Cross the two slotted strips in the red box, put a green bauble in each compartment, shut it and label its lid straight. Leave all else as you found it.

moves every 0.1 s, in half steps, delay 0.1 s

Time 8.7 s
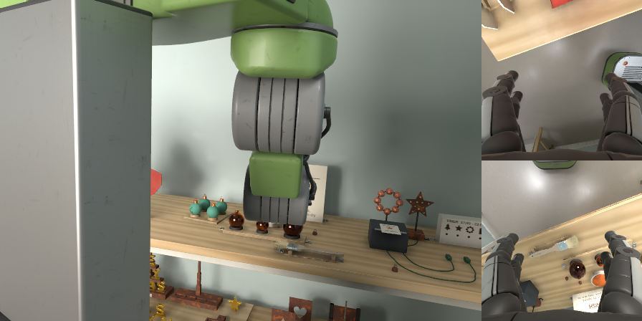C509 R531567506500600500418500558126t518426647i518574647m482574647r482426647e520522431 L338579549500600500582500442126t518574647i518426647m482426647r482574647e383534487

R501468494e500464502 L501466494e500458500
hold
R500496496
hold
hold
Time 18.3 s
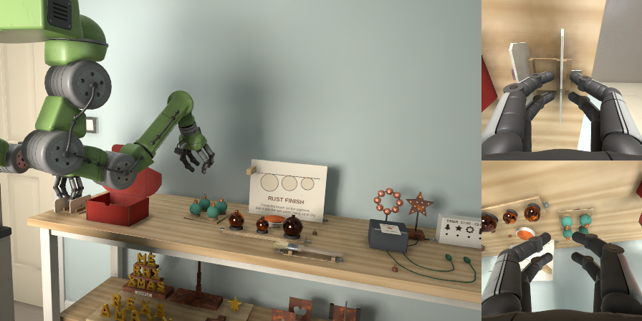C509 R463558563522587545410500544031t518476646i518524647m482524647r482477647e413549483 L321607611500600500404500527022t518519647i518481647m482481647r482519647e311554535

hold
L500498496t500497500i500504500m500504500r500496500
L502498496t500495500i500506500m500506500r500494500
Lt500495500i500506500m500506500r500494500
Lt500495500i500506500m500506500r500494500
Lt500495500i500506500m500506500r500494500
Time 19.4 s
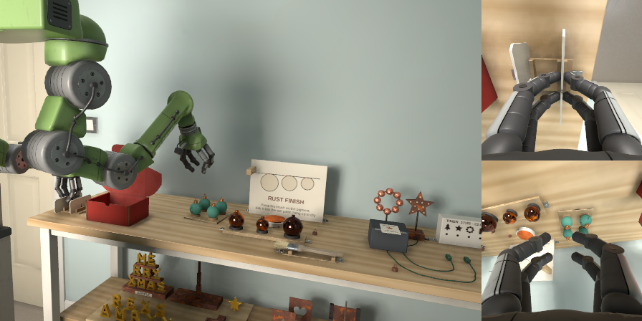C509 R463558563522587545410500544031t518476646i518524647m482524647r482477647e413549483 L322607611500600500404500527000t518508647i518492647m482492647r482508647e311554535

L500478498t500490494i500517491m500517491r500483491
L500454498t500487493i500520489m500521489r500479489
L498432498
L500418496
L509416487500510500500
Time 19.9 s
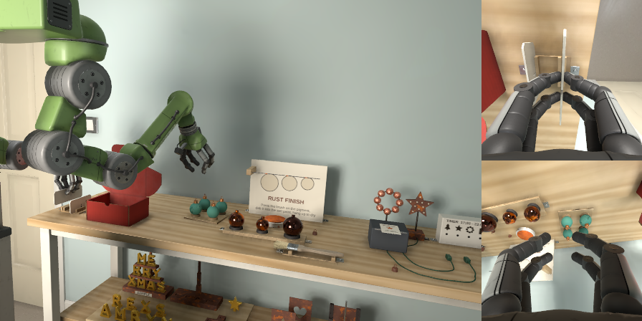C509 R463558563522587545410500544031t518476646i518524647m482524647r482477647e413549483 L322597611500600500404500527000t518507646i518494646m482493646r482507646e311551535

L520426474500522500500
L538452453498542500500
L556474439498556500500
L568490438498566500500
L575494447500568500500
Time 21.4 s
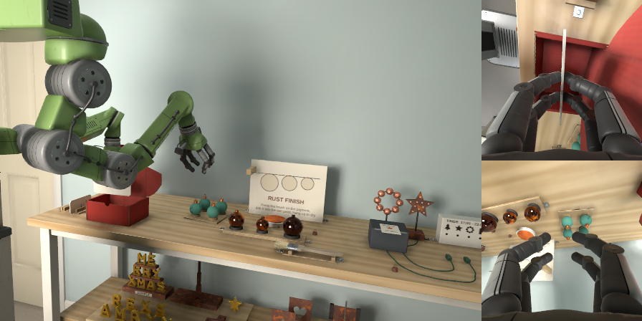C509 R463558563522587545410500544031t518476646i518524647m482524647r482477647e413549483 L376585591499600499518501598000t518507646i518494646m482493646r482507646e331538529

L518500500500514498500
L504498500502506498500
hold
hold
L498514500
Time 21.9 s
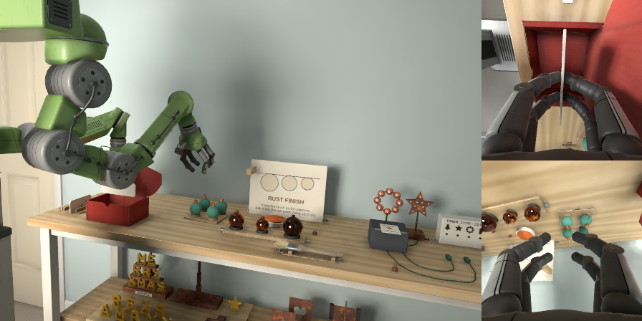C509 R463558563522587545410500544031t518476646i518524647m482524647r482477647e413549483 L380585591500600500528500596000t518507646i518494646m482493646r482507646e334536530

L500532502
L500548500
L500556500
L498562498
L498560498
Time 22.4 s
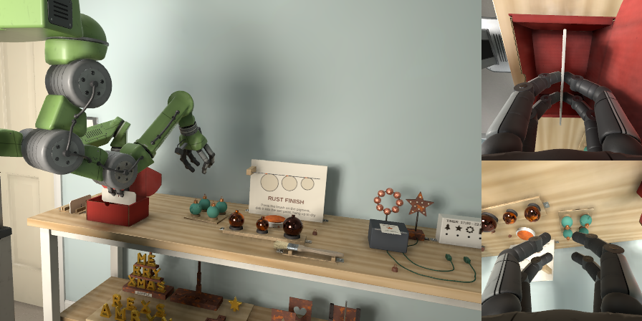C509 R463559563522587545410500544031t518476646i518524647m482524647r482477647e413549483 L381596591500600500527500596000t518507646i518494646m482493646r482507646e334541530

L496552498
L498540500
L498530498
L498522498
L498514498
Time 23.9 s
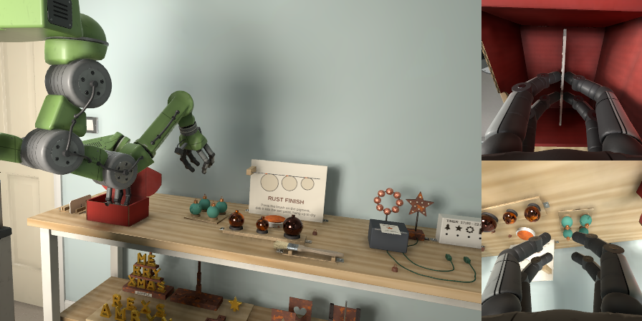C509 R463558563522587545410500544031t518476646i518524647m482524647r482477647e413549483 L380609591500600500527500596003t518510646i518491647m482491647r482509647e334548530

Li500490500r500509500
hold
hold
hold
hold
hold
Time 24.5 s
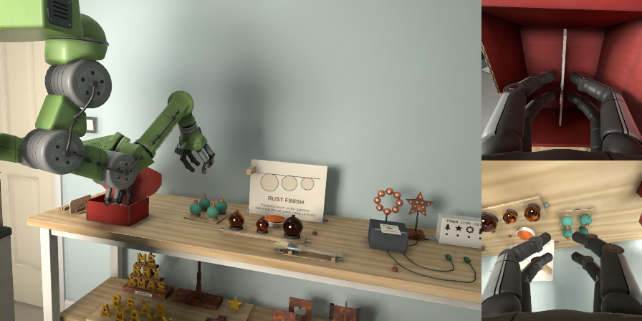C509 R463558563522587545410500544031t518476646i518524647m482524647r482477647e413549483 L380609591500600500527500596021t518519646i518481647m482481647r482519647e334548530

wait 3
L498486498
L496462496
L497438494500498500500
L495418493
L480414498498484500500
L457424508498462500500
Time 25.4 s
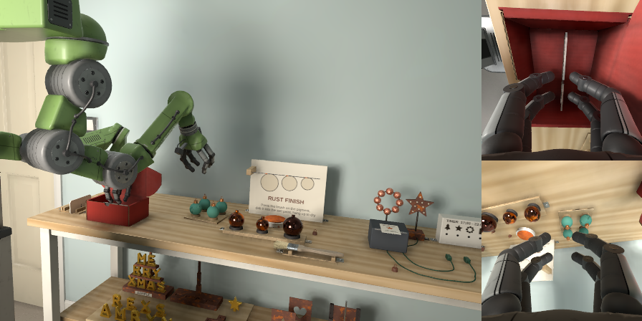C509 R463558563522587545410500544031t518476646i518524647m482524647r482477647e413549483 L380597591500600500526500596022t518519646i518481647m482481647r482519647e333544529

L438440517498442500500
L430450524500432502500
L425464525500428502500
L425476525498428502500
L428492524498428500500
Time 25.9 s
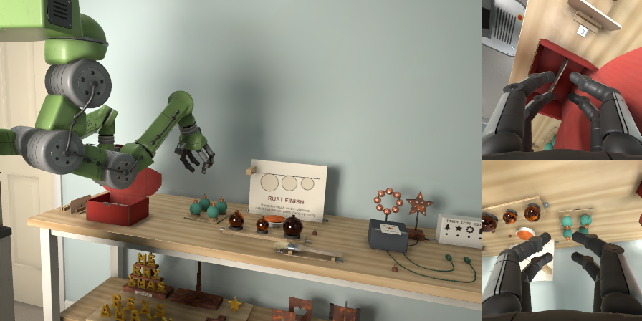C509 R463558563522587545410500544031t518476646i518524647m482524647r482477647e413549483 L366582595500600500478500598022t518519646i518481647m482481647r482519647e328539530

L430506524500428500500
L430520524500430502500e473520508
L430530524500430502500e475520506
L432538522500432500500
L436542520500434500500
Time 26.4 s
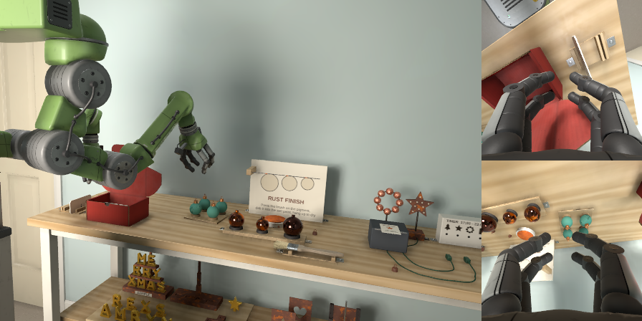C509 R463559563522587545410500544031t518476646i518524647m482524647r482477647e413549483 L348585601500600500425501566022t518519646i518481647m482481647r482519647e321543532

L448536517500446500500
L461526513502460502500
L475514506502476502500
L490506501500490500500
L498500498500498500500
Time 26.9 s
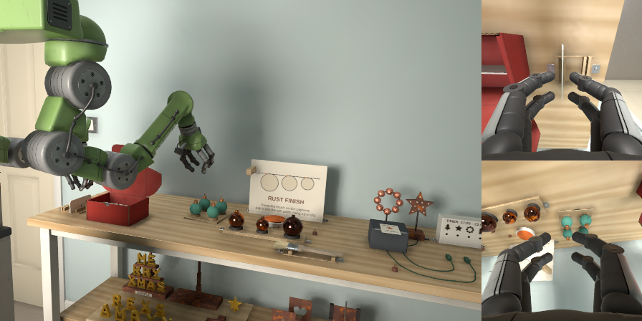C509 R463558563522587545410500544031t518476646i518524647m482524647r482477647e413549484 L336593606500600500404500528022t518519646i518481647m482481647r482519647e316549533

hold
hold
hold
L500516498
L500532498
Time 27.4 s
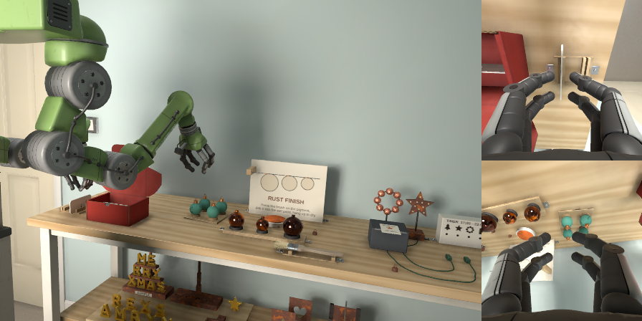C509 R463558563522587545410500544031t518476646i518524647m482524647r482477647e413549484 L336593606500600500404500527022t518519646i518481647m482481647r482519647e316549533

L500542498
L500540500
L500534500
L500528498
L500524498
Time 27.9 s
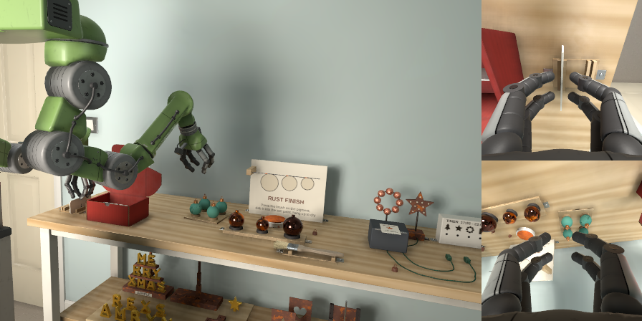C509 R463558563522587545410500544031t518476646i518524647m482524647r482477647e413549484 L336603606500600500404500527022t518519646i518481647m482481647r482519647e316554533

L498522498
L498512498
hold
hold
Lt500498500i500503500m500504500r500496500
Lt500496500i500505500m500506500r500494500
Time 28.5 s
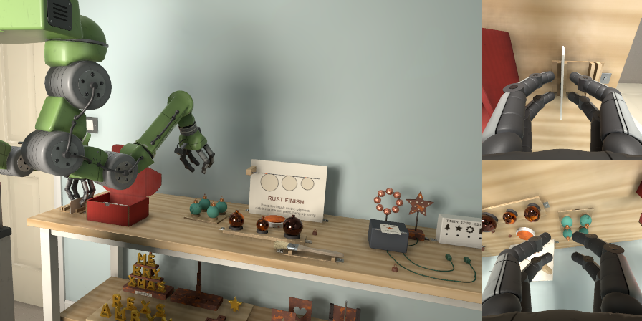C509 R463558563522587545410500544031t518476646i518524647m482524647r482477647e413549484 L336607606500600500404500527022t518519646i518481647m482481647r482519647e316556532

Lt500496500i500505500
Lt500496500i500505500m500506499r500494499
Lt500496501i500505500m500506500r500494500
Lt500496500i500505500m500505500r500494500
Lt500495500i500505500m500505500r500495500
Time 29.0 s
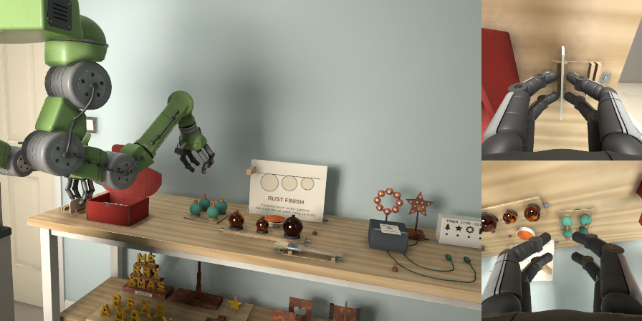C509 R463558563522587545410500544031t518476646i518524647m482524647r482477647e413549484 L336607606500600500404500527009t518513647i518488647m482489647r482511647e316556532

Lt500494500i500505500m500506500r500495500
Li500505500m500501500r500499500
Lt500499499i500502499m500503498r500496498
Lt500495496i500510495m500511494r500489494
Lt500490494i500516491m500518491r500482491
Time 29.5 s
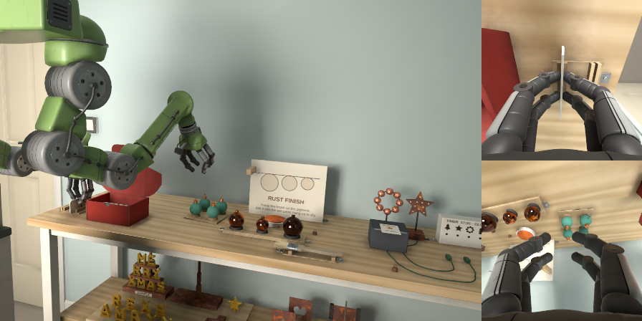C509 R463558563522587545410500544031t518476646i518524647m482524647r482477647e413549484 L336607606500600500404500527000t518508647i518492648m482491647r482508648e316556532

Lt500487493i500519489m500521489r500479489
Li500518490
Lt500488494i500518491
hold
L498494498
L498474498
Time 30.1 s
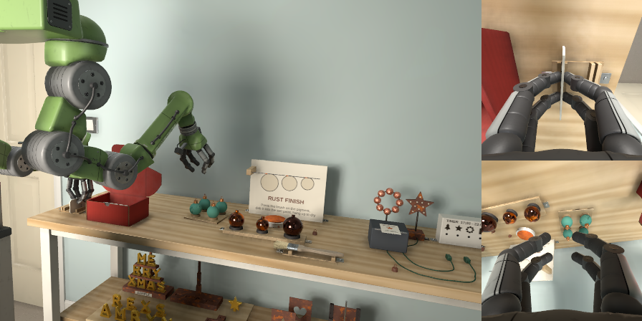C509 R463558563522587545410500544031t518476646i518524647m482524647r482477647e413549484 L336607606500600500404500527000t518507645i518494646m482493646r482507646e316556532

L500450498
L500426500
L501414494
L510414477
L524430454
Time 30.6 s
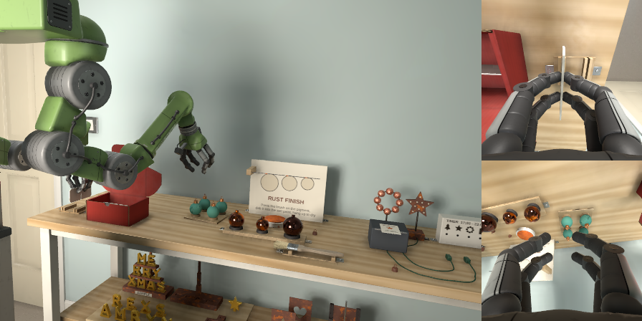C509 R463558563522587545410500544031t518476646i518524647m482524647r482477647e413549484 L336594606500600500404500527000t518507645i518494646m482493646r482506646e316550533

L556456435
L589482430
L615498448
L627502471
L626504487
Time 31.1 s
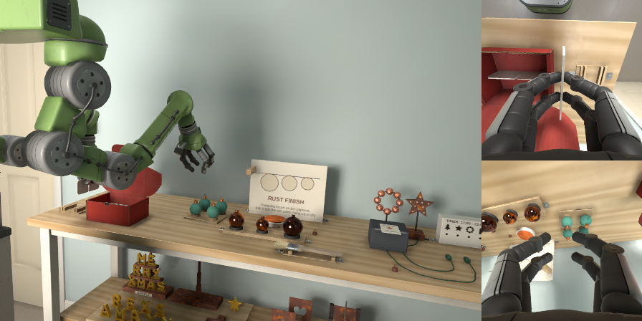C509 R463558563522587545410500544031t518476646i518524647m482524647r482477647e413549484 L353584592500600501404500527000t518507645i518494646m482493646r482506646e322547526

L615506494
L589502498
L560500497
L528498497
L508498497
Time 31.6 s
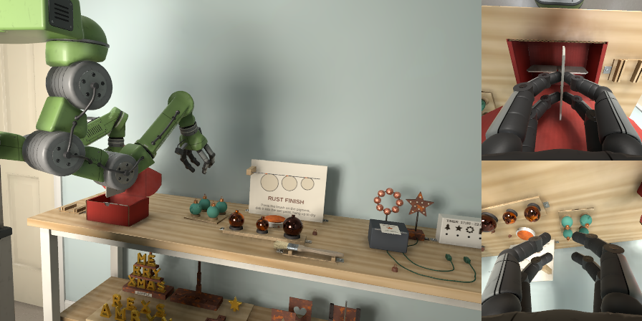C509 R463559563522587545410500544031t518476646i518524647m482524647r482477647e413549484 L379585591499600500404499527000t518507645i518494646m482493646r482506646e335546532

hold
hold
hold
L498500500
L498508500
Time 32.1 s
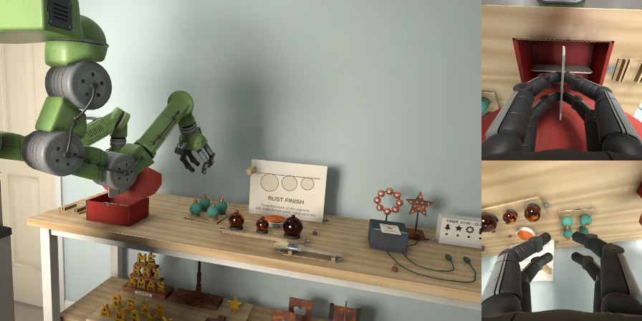C509 R463559563522587545410500544031t518476646i518524647m482524647r482477647e413549484 L380585591500600500404500527000t518507645i518494646m482493646r482506646e336546532

L496524500
L496540500
L496546500
L498546498
L498542498
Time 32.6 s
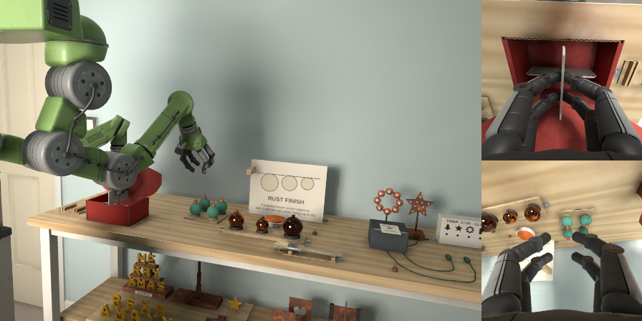C509 R463558563522587545410500544031t518476646i518524647m482524647r482477647e413549483 L380593591500600500404500527000t518507645i518494646m482493646r482506646e335550532

L498538498
L498534498
L498530498
L498530498
L498530498
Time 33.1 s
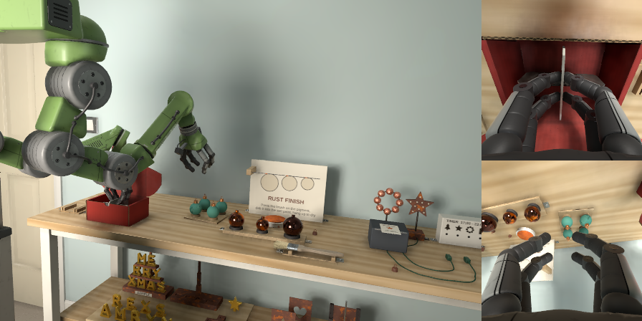C509 R463558563522587545410500544031t518476646i518524647m482524647r482477647e413549483 L380603591500600500404500527000t518507645i518494646m482493646r482506646e334555531

L498528500
L498522500
hold
hold
hold
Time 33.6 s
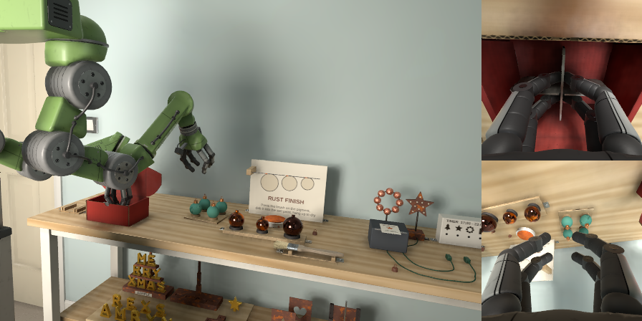C509 R463558563522587545410500544031t518476646i518524647m482524647r482477647e413549484 L380608591500600500404500527000t518507646i518494646m482493646r482506646e334557530

hold
R494512518t500499500i500501500m500501500r500498500 Lt500491496i500513494m500515493r500484492
R490526541500498500500 Lt500497499i500505498m500505498r500494498
R484544569500496500500 Lt500501500i500499500m500499500r500501500
R480556589500494500500t500499500i500501500m500501500 Lt500501500i500499500m500499500r500501500
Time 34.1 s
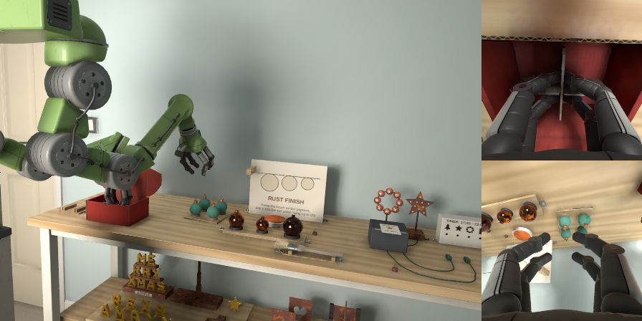C509 R462562569522587545410500544033t518476646i518524647m482524647r482475647e414550485 L380608591500600500404500527000t518508646i518493646m482492647r482507647e334557530

R479566603500494498500 Lt500502500i500499500m500499500r500502500
R478568606502492498500 L498496498t500502500i500498500m500498500r500502500
R477566602 L496476496t500506500i500493500m500493500r500507500
R480560593502494500500 L497448494t500509500i500490500m500491500r500510500
R484546571 L493424493t500507500m500492500
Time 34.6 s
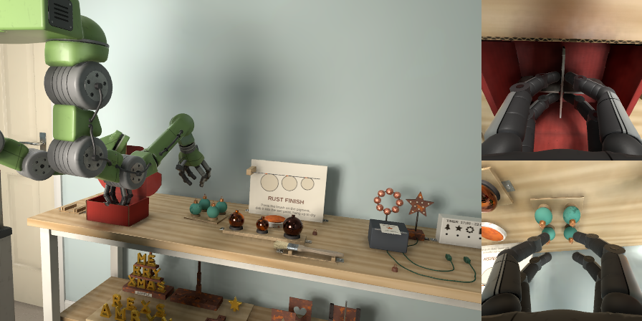C509 R457579595520587545408501539034t518475646i518525647m482525647r482475647e415553499 L380605591500600500404500527009t518513646i518488646m482487647r482512647e334557530

R488530547502496500500 L484414495504498498500
R492514523 L449424503512496497500
L410444516522492496500
L381462525529490495500
L371470529533490495500
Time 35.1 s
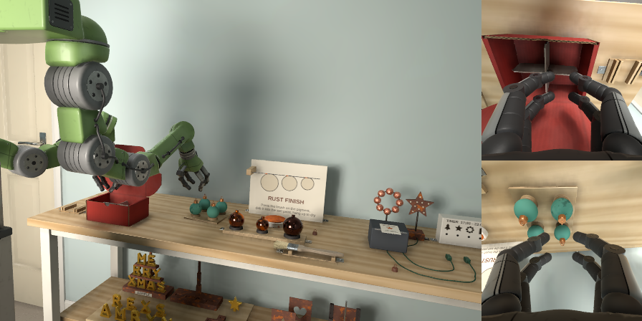C509 R455585604518587546407500537034t518475646i518525647m482525647r482475647e416552506 L368588593503599512403500524021t518519646i518481646m482481647r482519647e329554527

L367474532535490495500
L369476532535488495500t500500501
L375478529533488495500
L387478526531490495500
L412482520524492496500
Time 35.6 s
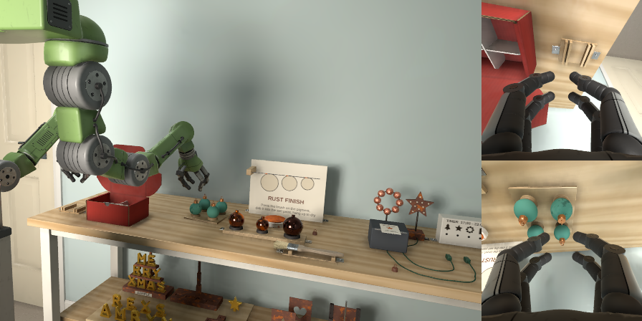C509 R455585604518587546407500537034t518475646i518525647m482525647r482475647e416552506 L335581601506591540401500515021t518519647i518481646m482481647r482519647e313564515

L438488515518494498500
L467494507
hold
hold
hold
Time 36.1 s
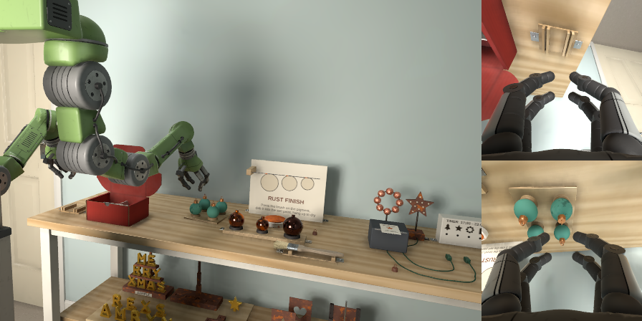C509 R455585604518587546407500537034t518475646i518525647m482525647r482475647e416552506 L324579604506587549401501512021t518519647i518481646m482481647r482519647e308567510

hold
R500516502
R501532506
R503542510
R503542510
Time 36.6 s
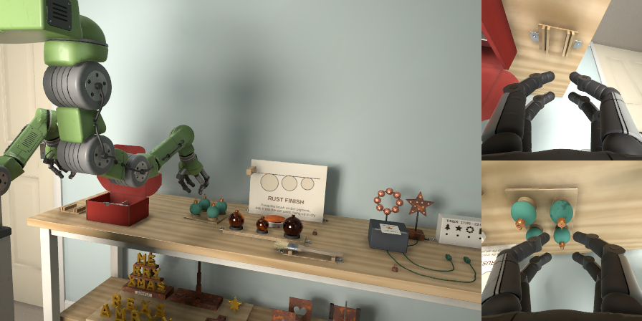C509 R455589605518587546407500537034t518475646i518525647m482525647r482475647e416553506 L324579604506587549401500512021t518519647i518481646m482481647r482519647e308567510

R503536508
R501530506
R502524504
R502520504
R500512502
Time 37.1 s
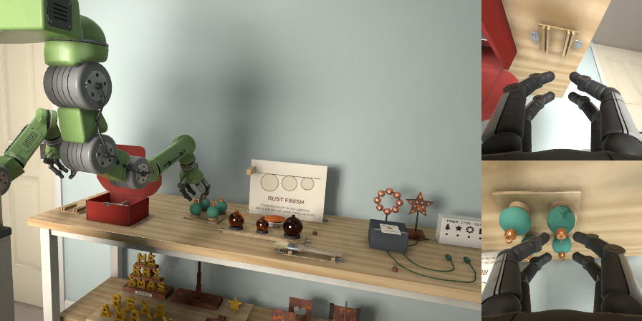C509 R456598607518587546407500537034t518475646i518525647m482525647r482475647e417555507 L325579604506587549401500512021t518519647i518481646m482481647r482519647e308567510

hold
hold
R500498496
Rt500502500i500497500m500497500r500503500
Rt500504500i500495500m500495500r500505500
Rt500504500i500495500m500495500r500505500
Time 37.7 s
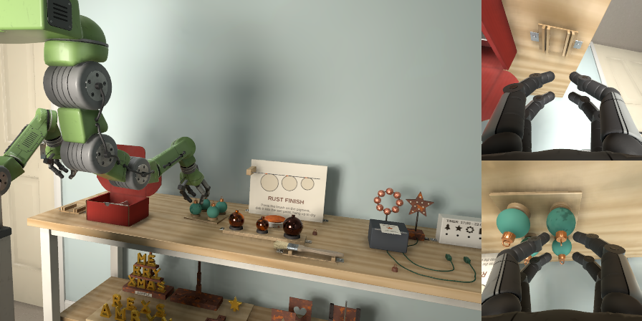C509 R456599608518587546407500537033t518475646i518525647m482525647r482475647e417555507 L325579604506587549401500512021t518519647i518481646m482481647r482519647e308567510

Rt500504500i500495500m500495500r500505500
Rt500504500i500495500m500495500r500505500
Rt500504500i500495500m500495500r500505500
Rt500504500i500495500m500495500r500505500
Rt500504500i500495500m500495500r500505500
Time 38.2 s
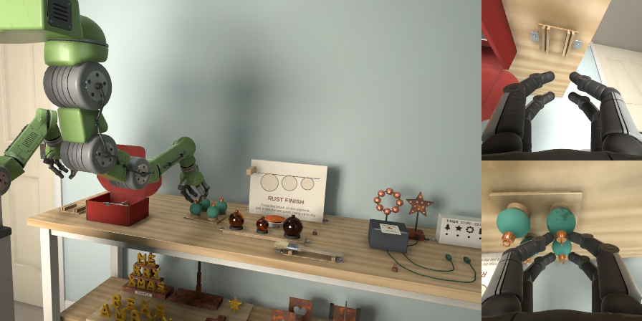C509 R456599608518587546407500537019t518482646i518517647m482517647r482483647e417555507 L325579604506587549401500512021t518519647i518481646m482481647r482519647e308567510

Rt500504500i500499500m500495500r500505500
Rt500499500m500495500r500505500
Rt500499500i500500499m500495500r500505500
Rm500495500r500505500
Rm500495500r500505500
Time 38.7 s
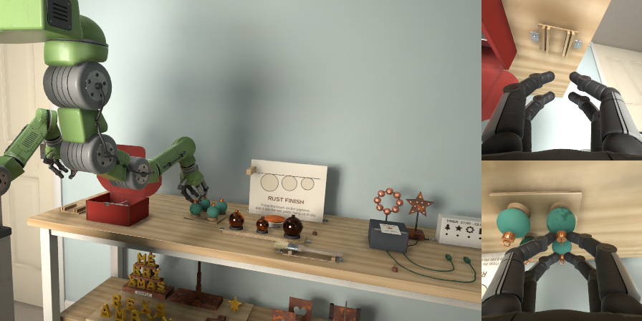C509 R456599608518587546407500537016t518484647i518516647m482510647r482490647e417555507 L325579604506587549401500512021t518519647i518481646m482481647r482519647e308567510

Rt500502499i500497499m500498499r500502499
Rt500506498i500492497m500494496r500506496
hold
Rt500504499i500494498m500496498r500504498
Rt500503499
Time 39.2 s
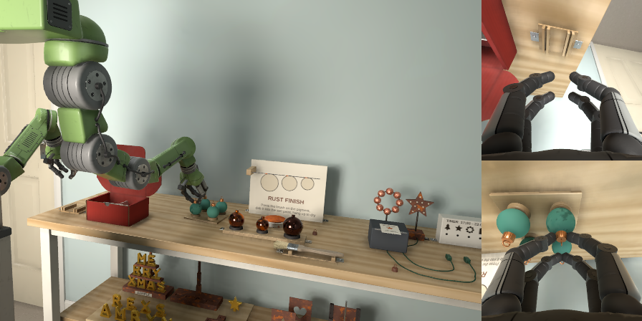C509 R456599608518587546407500537013t518485646i518515646m482506645r482494645e417555507 L324579604506587549401500512021t518519647i518481646m482481647r482519647e308567510

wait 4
R500496498
R500476498
R498450500
R492422499
R480410494502500498500
